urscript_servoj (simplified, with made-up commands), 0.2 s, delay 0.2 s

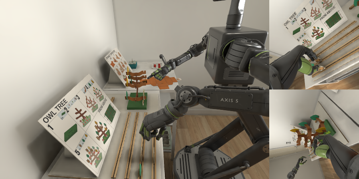R joints 15 65 -46 120 -29 13 -149, 395 -103 178, 3 96 26, 79 14 -60, 0, tips 33 78 95, 29 110 122, 5 40 64, -10 37 59, -22 37 55. L joints 101 105 -113 126 56 -46 38, 369 431 124, 6 0 -100, -100 -7 -6, 20, tips 15 -29 124, 24 -64 126, 7 -65 125, -10 -40 66, -22 -39 59. Torso joints 443. Base. Camera 320 880 554, 21 -87 -44, -98 -20 -7
right: servoj([0.2603, 1.1322, -0.7988, 2.0968, -0.5129, 0.2290, -2.5923])
right: rq_move(255)
right: set_thumb([0.033, 0.078, 0.095])
right: set_index([0.029, 0.110, 0.122])
right: set_middle([0.005, 0.040, 0.064])
right: set_ring([-0.010, 0.037, 0.059])
right: set_little([-0.022, 0.037, 0.055])
left: servoj([1.7543, 1.8310, -1.9806, 2.2038, 0.9769, -0.8049, 0.6626])
left: rq_move(201)
left: set_thumb([0.015, -0.029, 0.124])
left: set_index([0.024, -0.064, 0.126])
left: set_middle([0.007, -0.065, 0.125])
left: set_ring([-0.010, -0.040, 0.066])
left: set_little([-0.022, -0.039, 0.059])
set_torso([0.443])
set_base([0.000, 0.000, 0.0000])

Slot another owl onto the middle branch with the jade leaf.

right: servoj([0.2590, 1.1319, -0.7980, 2.0967, -0.5130, 0.2290, -2.5930])
right: set_thumb([0.033, 0.078, 0.094])
right: set_index([0.029, 0.109, 0.122])
left: servoj([1.7167, 1.8441, -2.0246, 2.1478, 0.9539, -0.7097, 0.6318])
left: set_thumb([0.015, -0.028, 0.124])
left: set_ring([-0.010, -0.040, 0.065])
left: set_little([-0.021, -0.039, 0.059])
set_base([0.000, 0.000, -0.0001])
